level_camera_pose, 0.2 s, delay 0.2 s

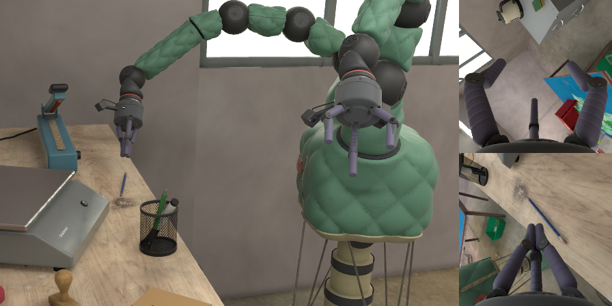R -253 555 1663, 3 70 -71, -96 22 17, 2. L 231 323 1018, -10 57 -81, 8 82 57, 102. Camera 1516, 2 31 95, 100 -5 0
R437639666503570429404522517002 L558581504490557419508582557102

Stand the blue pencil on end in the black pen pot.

R441617651500571430410470469000
